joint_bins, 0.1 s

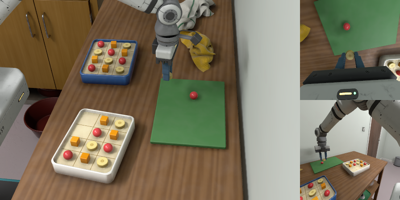R joints -15 41 81 0 58 23, 663 167 103, -1 0 -100, -13 -99 0, 27. Torso joints 494. Base. Camera 756 -776 840, -12 74 -67, 99 13 -3

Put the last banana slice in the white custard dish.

132 118 145 128 120 124 57 128 128 128 128
